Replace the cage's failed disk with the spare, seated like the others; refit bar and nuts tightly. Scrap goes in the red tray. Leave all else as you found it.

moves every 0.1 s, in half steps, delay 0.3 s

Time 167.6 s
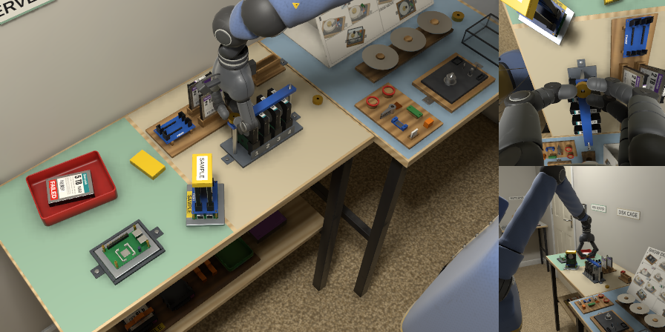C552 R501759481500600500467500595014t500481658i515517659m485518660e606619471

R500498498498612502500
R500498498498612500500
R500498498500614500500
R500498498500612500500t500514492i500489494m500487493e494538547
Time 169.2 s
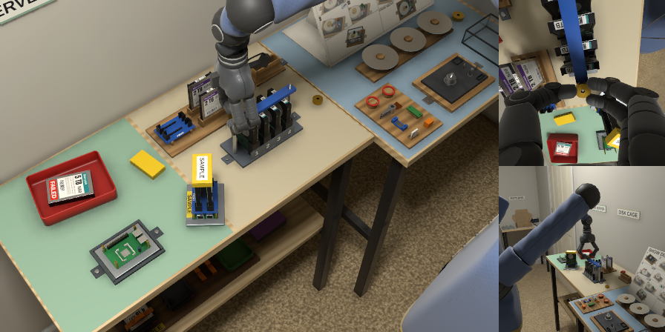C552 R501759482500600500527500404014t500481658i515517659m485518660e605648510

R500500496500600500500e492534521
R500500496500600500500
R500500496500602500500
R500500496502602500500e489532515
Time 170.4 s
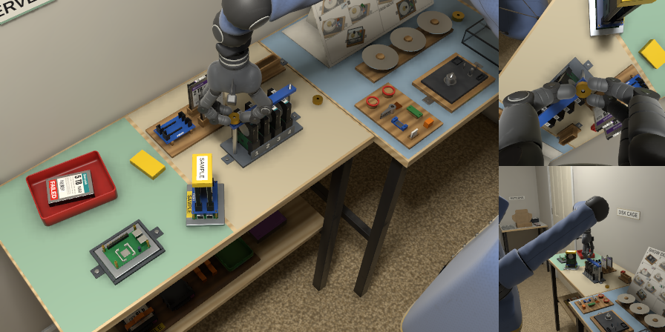C552 R501760481500600500400500506018t500478658i515519659m485520660e603661519

R498496498500398500500t500499500i500501500e502470480
R498498500502398500500t500499501i500502501m500501500
R498498498502398500500
R500498498500396500500e502470478
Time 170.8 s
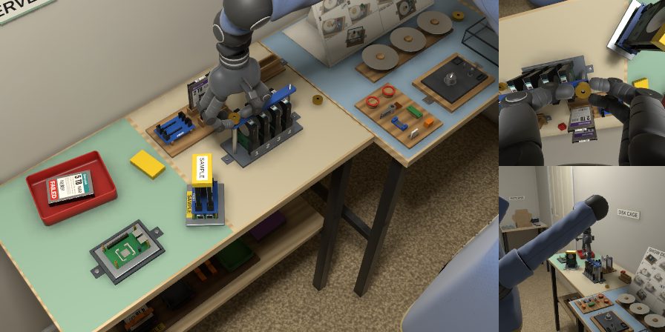C552 R501760481500600500419500441022t500476657i515521659m485522660e604657516

R500498498500400498500
R498496496500400500500
R498498496500398500500
R500498498500396500500e501468472
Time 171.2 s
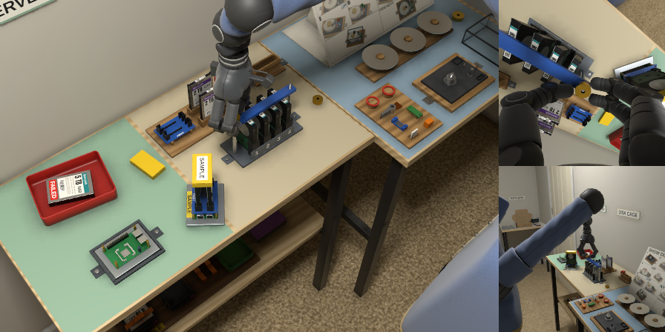C552 R501760482500600500481500402024t500476658i515522659m485523660e605650511

R500498496500396500500
R498496496500394500500
R498498496500394500500e501468464
R498498498500394500500
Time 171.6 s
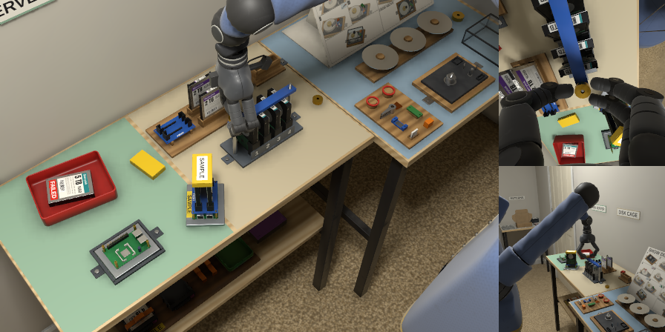C552 R501760481500600500554500416024t500476658i515522659m485523660e606643506

R500496498500392500500
R500496496500392502500
R499498494500394502500e500468458
R500498496502394500500
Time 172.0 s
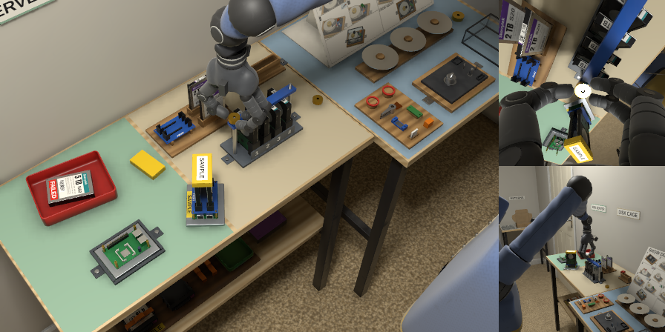C552 R500760481501600500598499479024t500476658i515522659m485523660e607635497

R502498496502392500500
R502498496500390500500
R502496498498388500500
R502496498500388500500e495472446
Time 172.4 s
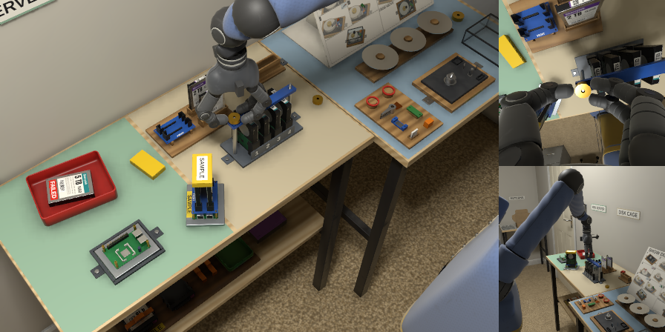C552 R501760481500600500584499555024t500476658i515522659m485523660e607628487

R502498498500388500500
R500498498500390500500
R500498498500388500500
R502498500500394500500t500506500i500496500m500495500
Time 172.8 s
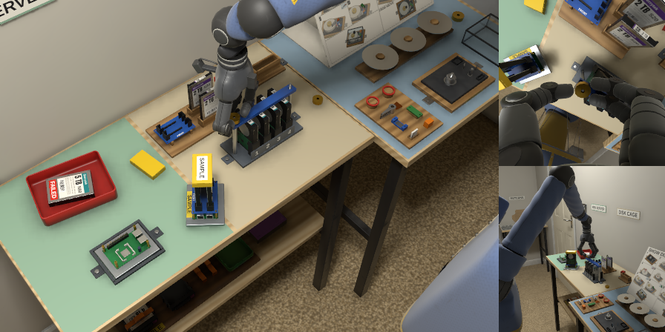C552 R501760481500600500517500599024t500476658i515522659m485523660e607622476

R502496500500404500500
R502498500500414500500t500501500i500496500e495498484
R500498498500444500500t500501499i500499500m500499500
Rt500510494i500493497m500493496
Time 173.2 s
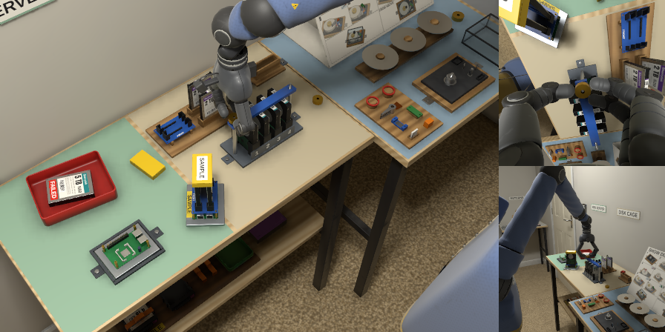C552 R501760481500600500444500583018t500479659i515520660m485519660e605618465

Rt500519488i500486492m500486492
Rt500523485i500483490m500482489
R500498498500506500500
R500498498500542500500t500523486i500483491m500480490
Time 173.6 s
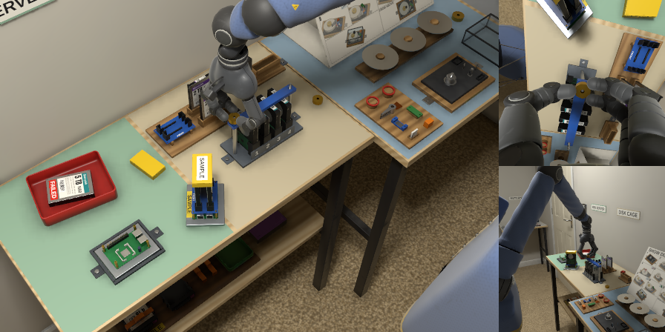C552 R501760481500600500425500566015t500480658i515517659m485518659e605618464

R500498498500584500500t500521487m500481490
R500498498500608500500t500520488i500484492m500482491
R498500498500614500500t500518489i500486492m500483491
R500500498500614502500t500516491i500487494m500485493
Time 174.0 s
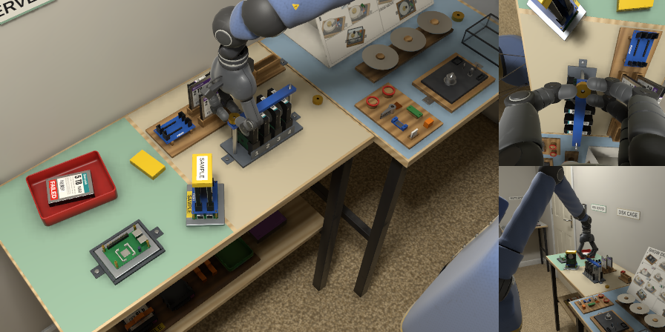C552 R501760481500600500447500585014t500481658i515517659m485518660e606619468

R500500498498614502500t500514492i500488494m500486493
R500500498498612500500i500489494m500487493
R500500498498614500500t500513493i500490495m500488494
R500500498500614500500t500512494
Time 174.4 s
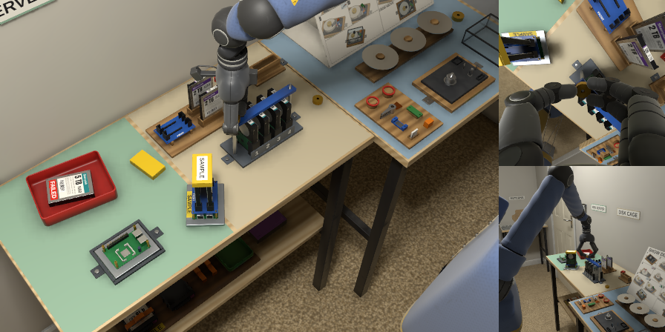C552 R501760481500600500527500596014t500481658i515517659m485518660e607624481

R500500498500612500500i500491495e495538549
R500500498500610500500m500489494
R500500498500610502500t500511494
R500500498500608502500
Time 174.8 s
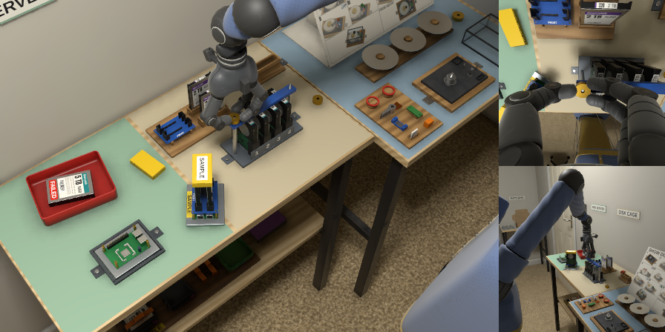C552 R500760481500600500589500546014t500481658i515517659m485518660e607631492

R500500498500606500500e494540539
R500500496500606500500
R500500496500606500500
R500500496500604502500e493538535
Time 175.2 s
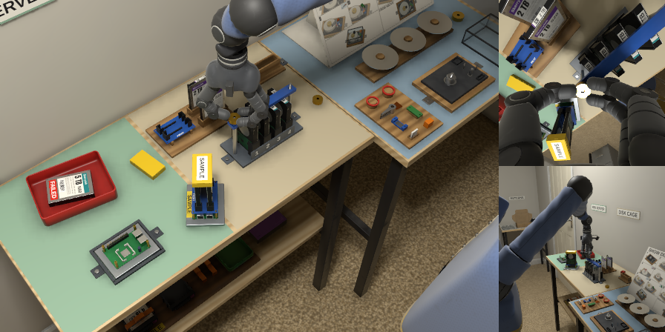C552 R501759481500600500595500469014t500481658i515517659m485518660e606639502

R500500496500604502500
R500502496500602500500t500512494i500490495m500488494
R500502498500600500500e490538525
R500502496500602500500
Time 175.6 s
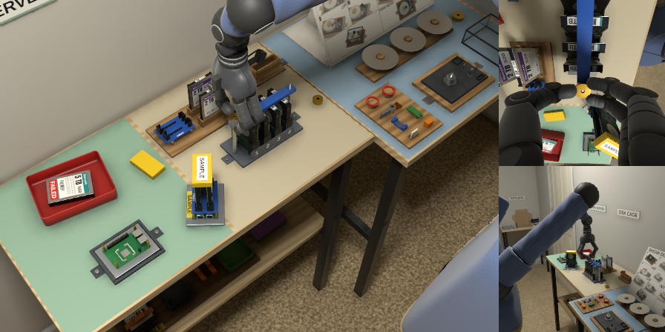C552 R501760481500600500546500411014t500480658i515517659m485518660e606647509

R500502496502602500500
R500502498500602500500e490534521
R500502496500600500500
R500502496502600500500
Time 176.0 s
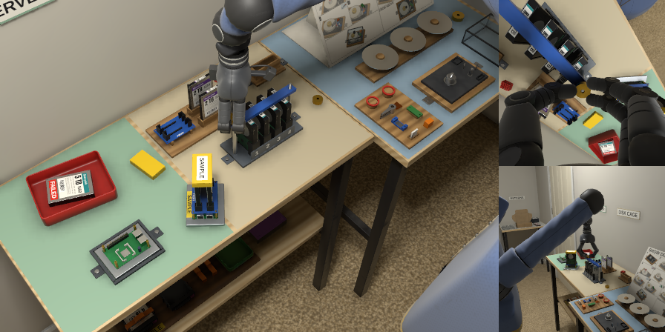C552 R501760481500600500473500404014t500481658i515517659m485518660e605654514

R500502498502598500500
R500502498500594500500e491528513
R500502498500590500500t500507497i500494497m500492497e496510502
R500502498500590500500t500501500i500499500m500499500e496502498
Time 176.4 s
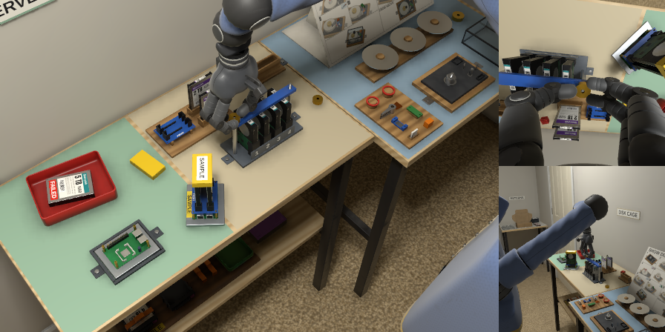C552 R501760481500600500416500446014t500481658i515517659m485518660e603661518

R500502498500584500500t500499500i500501500m500501500e499486490
R500502498500530500500t500497500i500503500m500503500e505454469
R500500498502460500500t500496500i500504500m500504500e507444463
R500496498500416500500
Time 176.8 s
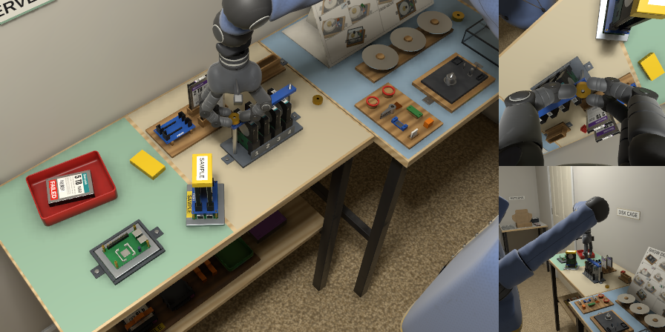C552 R501760481500600500400500508016t500480659i515517659m485518660e603660518

R500498498500402500500m500502500e504468478
R498498500500396500500i500502500
R500496498500396500500e503466470
R500496500500398500500
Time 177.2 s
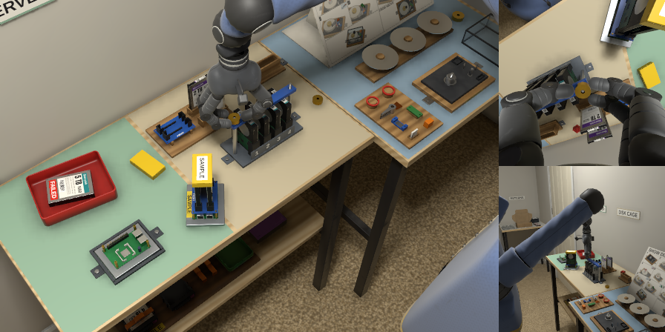C552 R501760481500600500407500463023t500476659i515521660m485522660e605650512

R500498500500404500500e498484484
R498498498500408500500
R498498498500406500500
R498496496502402500500
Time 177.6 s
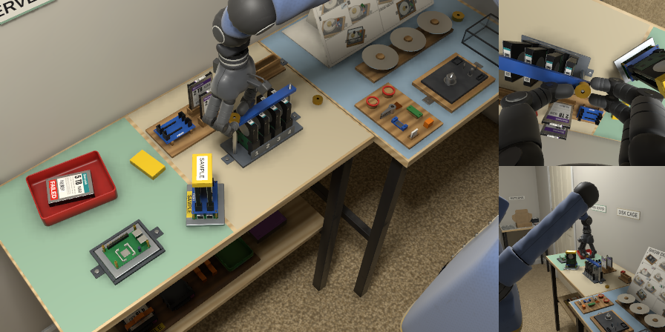C552 R501760481500600500457500410024t500475659i515522660m485523660e606644506

R500498496502396500500e498468462
R498498496500394500500
R500498498500390500500e500466458
R498498498500388500500t500502500m500499500
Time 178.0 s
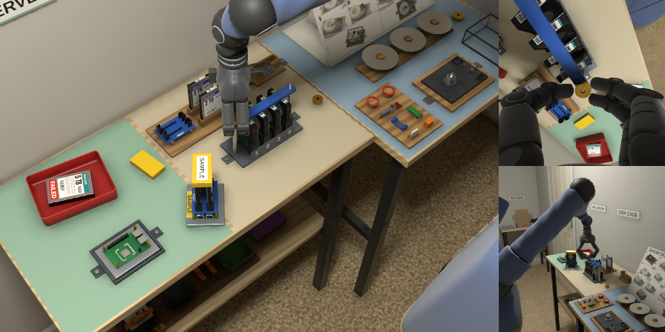C552 R501760481500600500527500404024t500475659i515522660m485523660e607638500

R500496496500390500500t500506500i500496501m500495500
R500496496500392500500e498472454
R500498496500418500500t500499500i500495500m500495500
R500498496500460500500t500504497i500496498m500496498
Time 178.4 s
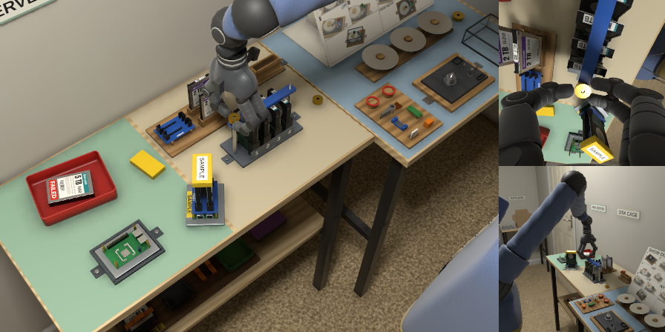C552 R500760481500600500588500453021t500478659i515522660m485521660e607630491

Rt500514491i500489494m500489494
Rt500521486i500484490m500485490
Rt500517490i500487492m500487492
R502496498500530502500t500518490i500485492m500485492
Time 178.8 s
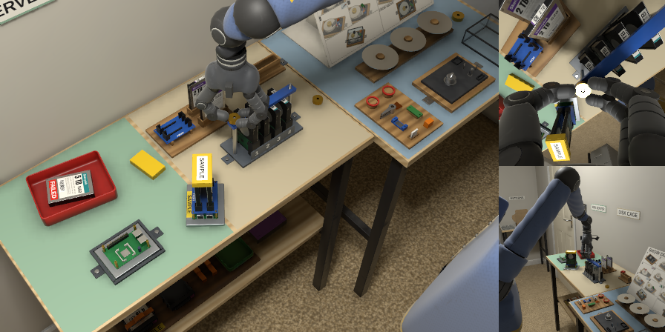C552 R500760481501600500599499489014t500480657i515518660m485517660e607627486

R504494500500572502500t500517491i500486493m500486493
R504496500500602500500t500515493i500487494m500487494e496532545
R504496498500610500500t500516492
R504496498500610500500t500513493i500489494m500489494
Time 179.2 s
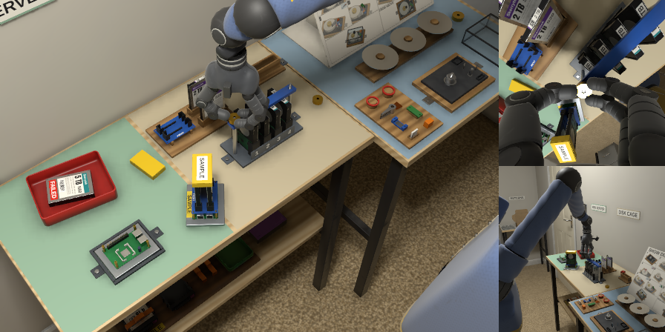C552 R500760481499600500594500466011t500482657i515517659m485516659e607629490

R504496498500610500500t500512494i500491495m500491495e492540543
R504496496500610500500t500510496i500492496m500492496
R504496496500610500500t500509496i500493496m500493496e492540539
R504498496498606500500t500507497i500494497m500494497
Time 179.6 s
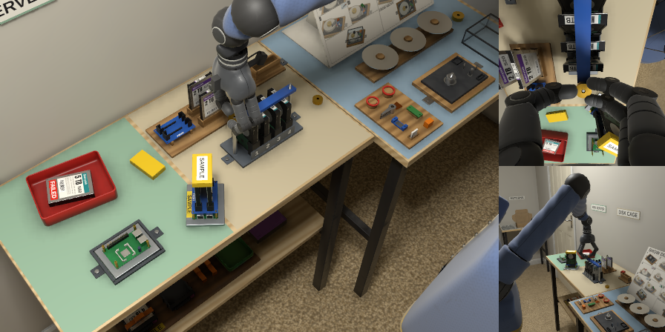C552 R501760482500600500542500409012t500482657i515516660m485516660e607636499

R502498496498606500500i500495497m500494497e493540535
R501498494500606500500t500506497m500495497
R501498494500606500500
R501498494500606500500t500507497e491540529
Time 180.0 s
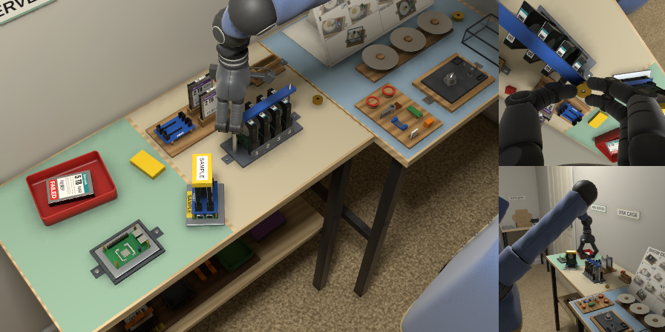C552 R501760482500600500465500406012t500481658i515517660m485516660e606644507

R501498494500604500500t500508497i500494497m500493496
R499498494500602500500t500509496i500493496e490534521
R499498494500602500500
R499498494500594500500m500492496
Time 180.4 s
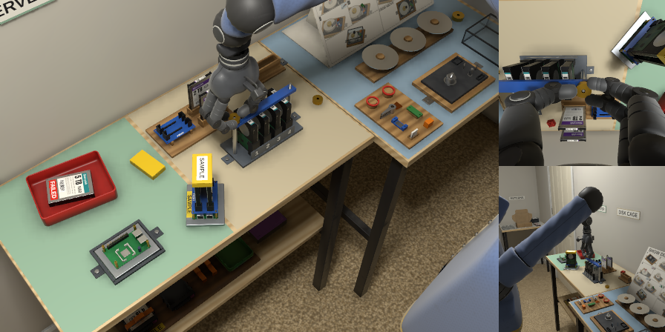C552 R501760481500600500410500457013t500481658i515517660m485516660e605651513

R500498496500564500500
hold
Rt500507497i500493497m500493496
Rt500505498i500495498m500495497
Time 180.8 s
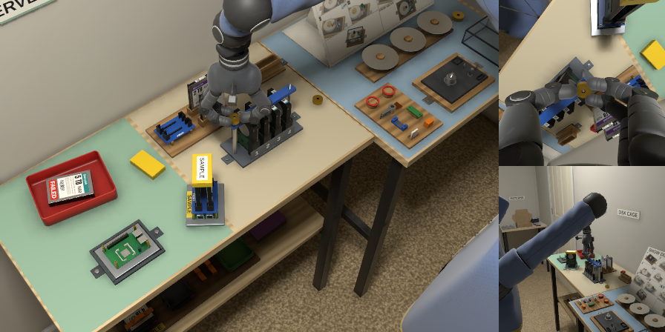C552 R501760481500600500402500519012t500481658i515517660m485516660e604658517

Rt500504498i500496498
Rt500502499i500498499m500498499
Rt500499500i500501500m500501500
Rt500498500i500502500m500502500
Rt500498500i500503500m500503500
hold
Rt500499500
hold
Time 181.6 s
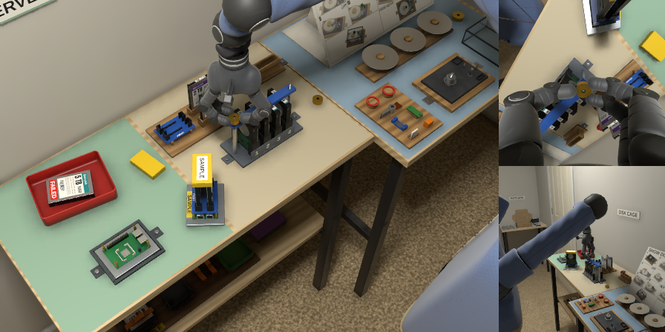C552 R501760481500600500402500520018t500478658i515520660m485519660e604658517

hold
Rm500501500
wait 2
R500470498500494500500t500495501i500505500m500505500e512456475
R506446503500482500500e527414449
R528440519502458502500e550406457
R552458539500432500500e565432488
R568474558498420500500e578454513
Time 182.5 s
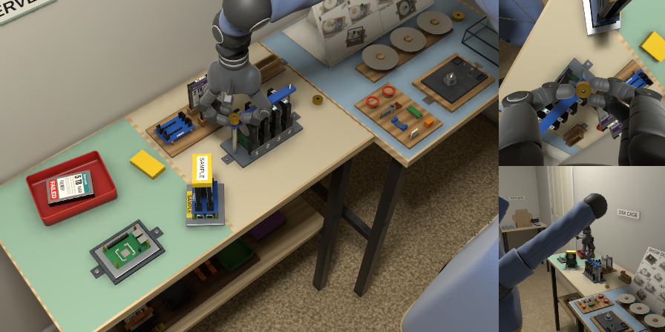C552 R501757481500600500401500517025t500475658i515523660m485523660e606648511

R579488569498416500500
R583494571500420500500e582484534
R583494567502422498500e577486533
R581498567502420498500e576482523
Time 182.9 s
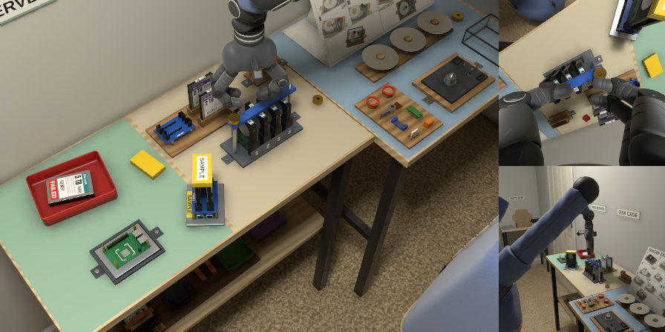C552 R513749491500600500405500468030t500473659i515526660m485525660e623636512

R581498567500420498500e578478513
R581504567500418498500e575480509
R578514563502412498500e567484510
R568532556502408500500e551492511
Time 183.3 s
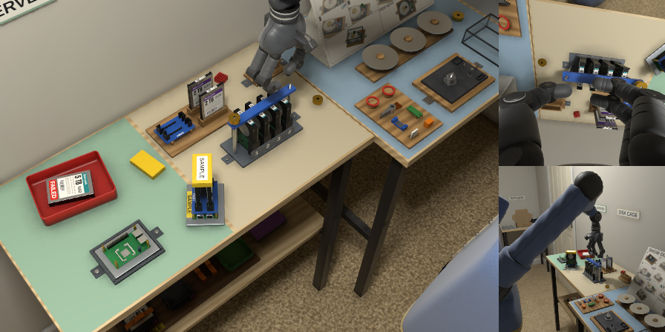C552 R530749506500600500439500421030t500473659i515526660m485525660e641632517

R557552547502406500500e533500511
R541570534502406498500e517528533
R528586521502408498500e503552550
R515584511500424500500e493556549
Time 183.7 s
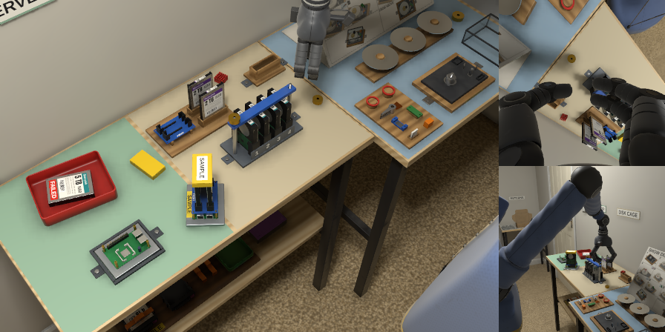C552 R546754519499600500499500400030t500473659i515526660m485525660e653630519

R506566503500444500500e487546537
R502540498502466500500e491536529
R500514496502486500500
R500500496
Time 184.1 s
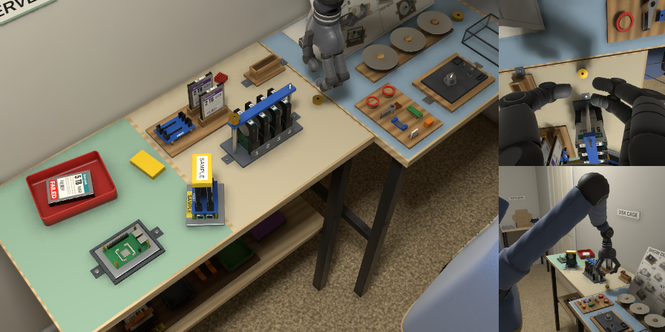C552 R551772524500600499557499418030t500473659i515526660m485525660e653639528

hold
hold
hold
hold
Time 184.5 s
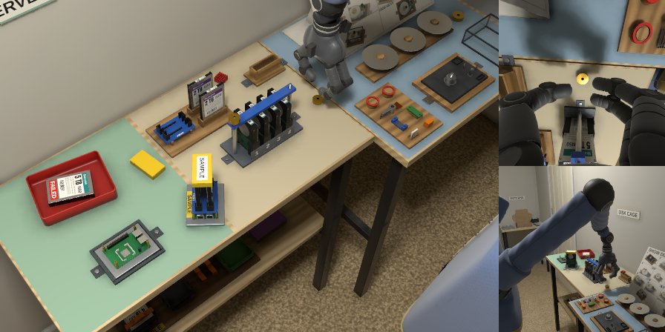C552 R551775524500600500565500424030t500473659i515526660m485525660e652642530

hold
R500520498
R502542500
R502550500
R502542500
R500534498
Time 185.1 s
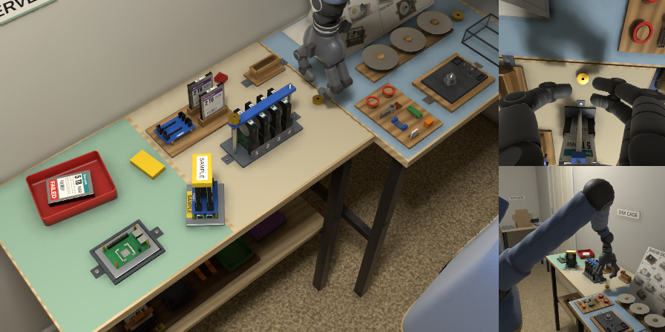C552 R551778524500600500565500424030t500473659i515526660m485525660e651644532

R500530496e494532521
R500518496e498528518
hold
hold
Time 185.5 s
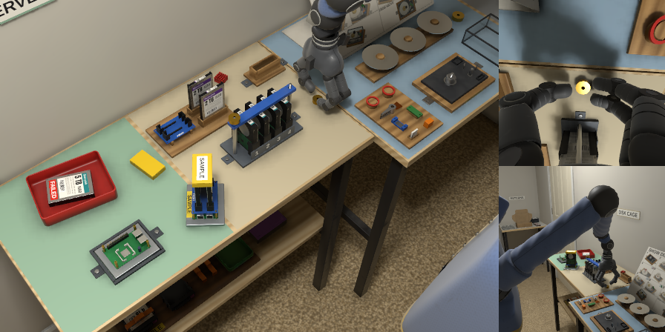C552 R552787524500600500565500424030t500473659i515526660m485525660e649650535

Rt500507500i500496500m500496500
Ri500489500m500490500
Ri500494500m500495500
Rt500503500i500495500m500495500
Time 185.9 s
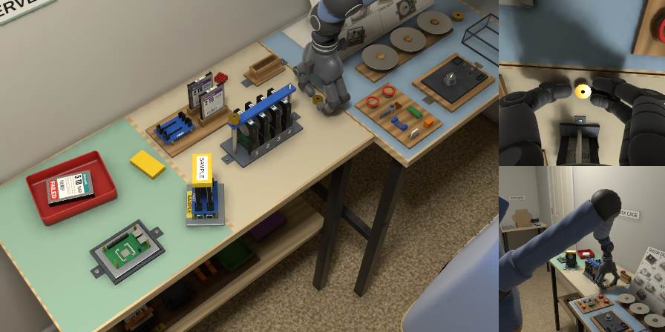C552 R552789524500600500565500424029t500473659i515526660m485525660e649651536

Rt500502497i500497498m500497498
Rt500512492i500489494m500489494
Rt500520486i500482489m500482489
Rt500522486i500480488m500480488
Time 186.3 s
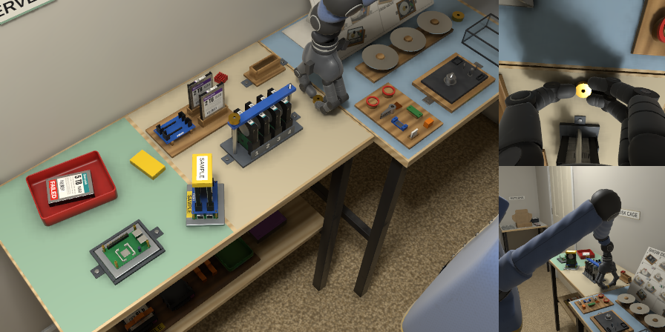C552 R552789524500600500565500424016t500480659i515518660m485519660e649651536

Rt500523486i500478488m500478488
hold
Rt500522486i500479488m500479489
Rt500520487i500481489m500481489
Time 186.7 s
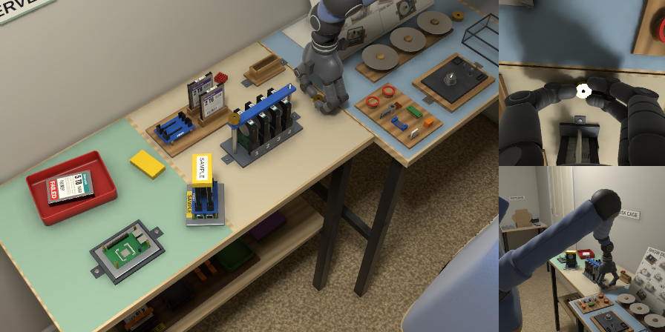C552 R552789524500600500565500424014t500481657i515517660m485518660e649651536

Rt500518489i500483490m500483490
R500494498t500515491i500485491m500485492
R500476498500492500500t500514492i500486492m500486492
R500454498500480500500
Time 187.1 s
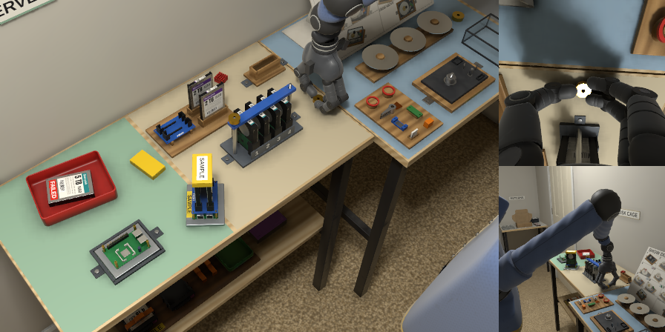C552 R552789524500600500565500424013t500481658i515517660m485517660e649651536

R500438496500454500500t500513493i500487493m500487493
R500428496500428500500e510446461
R500424498500412498500
R498422498500406500500
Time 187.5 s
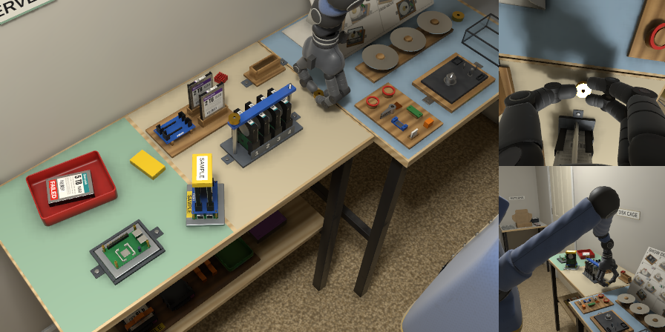C552 R552781524500600500577500436013t500481658i515517661m485517660e652646533

R498426496500406500500e510446453
R495428494500408500500e505444447
R491434491500408498500
R487440487500408498500t500512493m500488493
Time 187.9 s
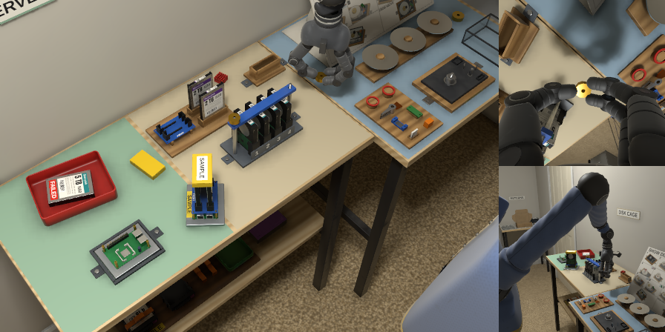C552 R552766524500600500600500497013t500481658i515517661m485517660e655633523

R482446484500406500500
R478452480500408500500e485460447
R473458474500406500500e476462442
R467464467500406500500e471472450
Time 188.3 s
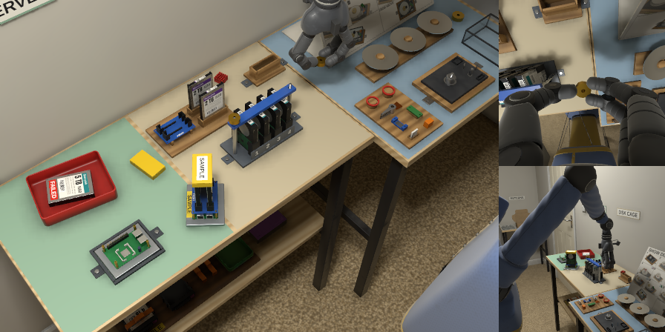C552 R549753522500600500580500560013t500481658i515517661m485517660e654623511

R460472464500406500500e473498489
R458480464500410500500e471514511
R456490460500410500500e463508493
R456496458500416500500
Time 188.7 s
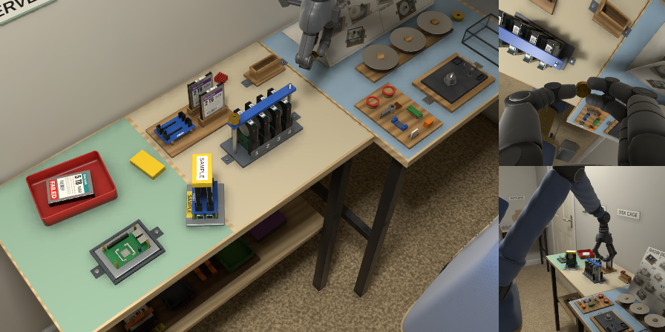C552 R542746516500600500524500597013t500481658i515517660m485517660e649617502

R467500465500434500500
R478504478500454500500t500512494i500487492m500487493
R491506491500476502500
hold
